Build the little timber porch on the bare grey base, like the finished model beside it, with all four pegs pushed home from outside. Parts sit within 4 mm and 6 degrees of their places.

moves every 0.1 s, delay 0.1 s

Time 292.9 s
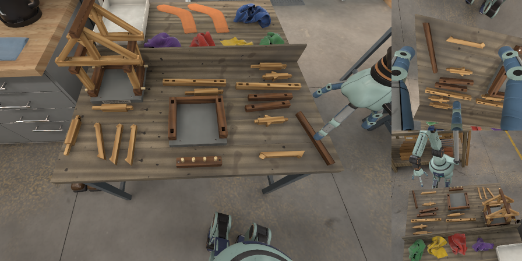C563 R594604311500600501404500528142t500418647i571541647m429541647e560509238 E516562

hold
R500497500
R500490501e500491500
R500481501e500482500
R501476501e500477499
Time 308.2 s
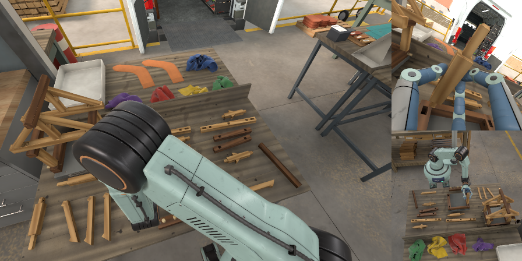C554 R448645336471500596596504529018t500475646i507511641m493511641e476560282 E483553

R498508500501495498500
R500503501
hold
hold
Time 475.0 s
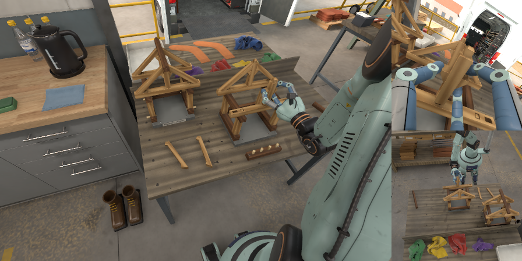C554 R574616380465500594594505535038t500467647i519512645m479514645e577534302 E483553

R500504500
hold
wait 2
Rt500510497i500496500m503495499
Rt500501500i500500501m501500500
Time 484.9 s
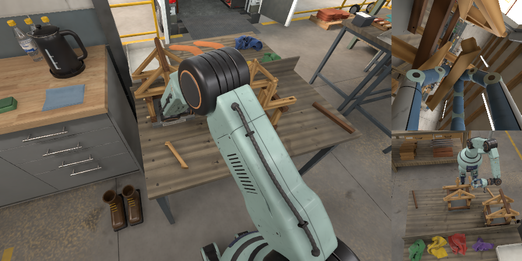C554 R536626377595509529509400501012t500480646i507508643m493508642e509555313 E483553

R500503500499502500500
R500510499498504500500
R500513499498504500500
R499510500499503500500
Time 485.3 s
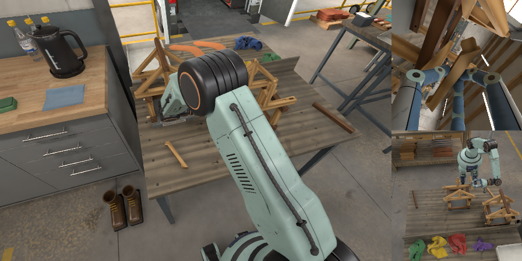C554 R536629377596509526509400503012t500480646i507508643m493508642e508558315 E483553

R500506500
R500504500
R500502500
R500501500
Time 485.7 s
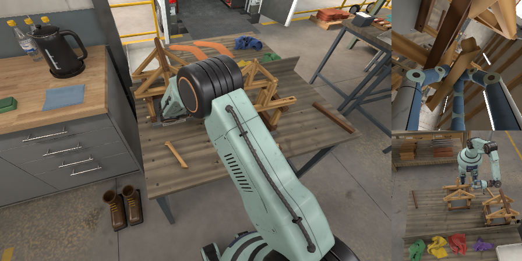C554 R536632377597509524509400503012t500480646i507508643m493508642e508560316 E483553

Rt500514494i494493496m505493496
hold
hold
Rt500507497i497496498m503496498
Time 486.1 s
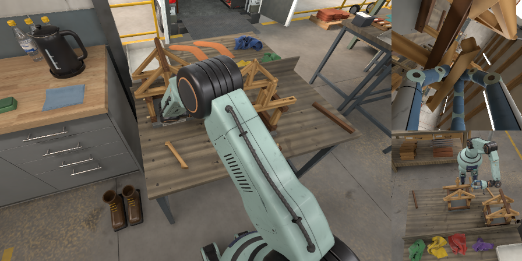C554 R536632377597509524509400503012t500480646i507509643m493509642e508560316 E483553

Rt500499500i500499500m500499500
Rt500497500i502501500m498501500
Rt500496500i504502500m496502500
Rt500492500i512505502m488505502
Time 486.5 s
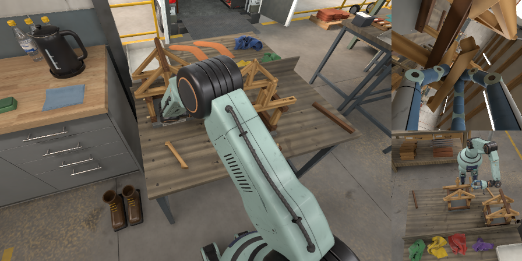C554 R536632377597509524509400503017t500477647i508510643m492510642e508560316 E483553

Ri514505503m484505503
Rt500496500i512503503m487503503
Ri507501502
R496499499i504500501
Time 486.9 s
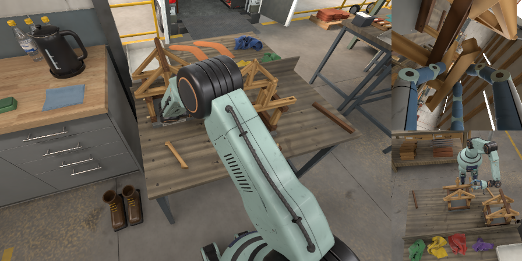C554 R536632377597509524509400503039t500471647i522514646m477514646e508560316 E483553

R488499497m499500501
R483499496m499500501
R483499495
R487497495497502503500
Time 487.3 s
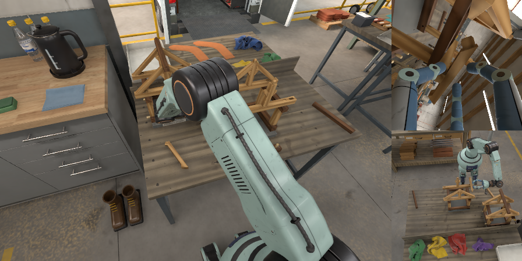C554 R530631375597509524509400503041t500471647i524514646m475514647e505561315 E483553

R490495496493505506500
R495491496490508509500
R500485496487511513500
R505481495485512517500
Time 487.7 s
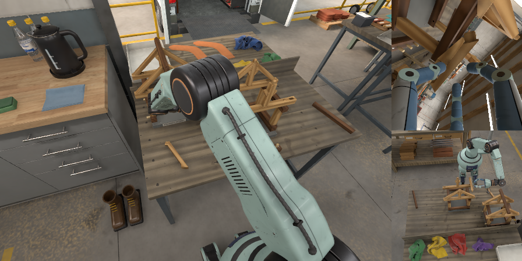C554 R528628373596526510524404516041t500471647i524514646m475514647e507556313 E483553

R508480495484512522500
R510480496484511526500
R512482496486509528500
R513484496490508529500
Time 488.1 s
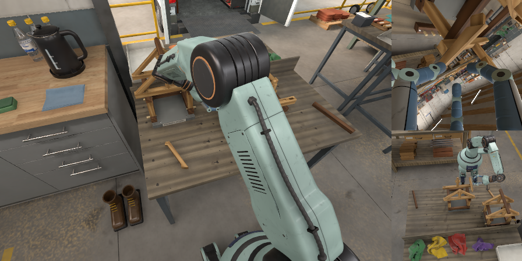C554 R531620370580559486560426530041t500471647i524514646m475514647e518545311 E483553

R514487498493506531500
R515489499497504532500
R515488500501502532500
R515489501505501531500
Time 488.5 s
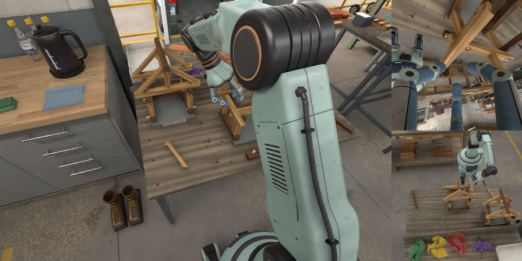C554 R537616369543588479588464529041t500471647i524514646m475514647e533533304 E483553

R514494502509500529500
R511500503511499524500
R507506503510499519500
R504510503508500512500
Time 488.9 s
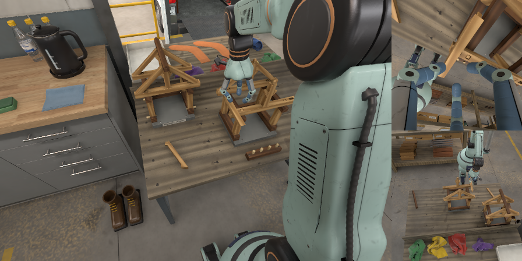C553 R540616371508599493596494528041t500471647i524514646m475514647e544524295 E483553

R502510503506500507500
R500507501503500504500
hold
R500501500
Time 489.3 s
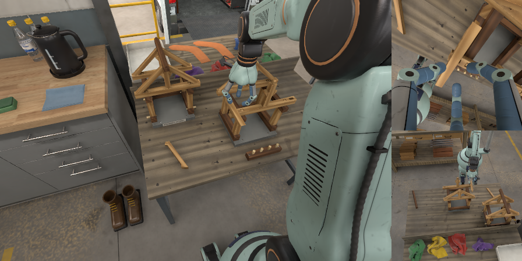C554 R541619372501600498596500527041t500471647i524514646m475514647e545523293 E483553

hold
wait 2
R500506499501500500500t500498500i503502500m498501500
R500513499502500500500
R500517499502500500500
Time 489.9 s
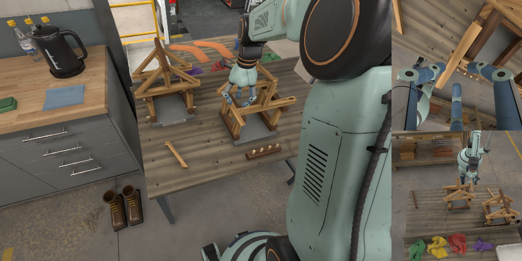C554 R541622372501600500596499527044t500469647i526515647m474515647e545523293 E483553

R500518499502500500500
R500516499
R500514500
R500513500
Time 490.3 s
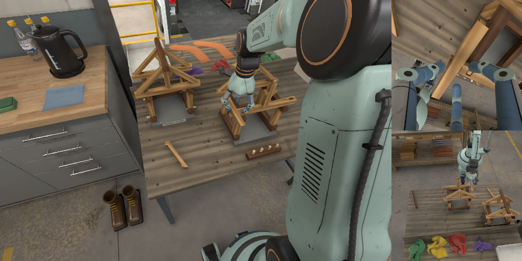C554 R541629372501600501596499527046t500469647i527516647m473515647e545524295 E483553

R501512500
hold
R500502500
hold
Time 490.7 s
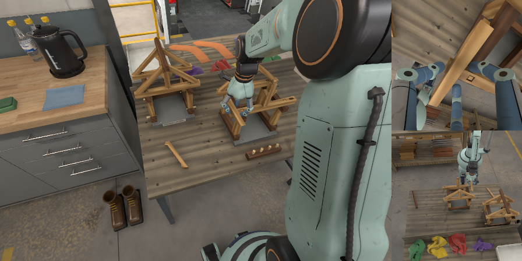C554 R541632372501600502596499527046t500469647i527516647m473515647e545525297 E483553

hold
Rt500506500i495497500m506497500
Rt500512500i490494500m511494500
Rt500512500i490494500m511494500
Rt500512500i489494500m511494500
Rt500502498i498498498m503498498
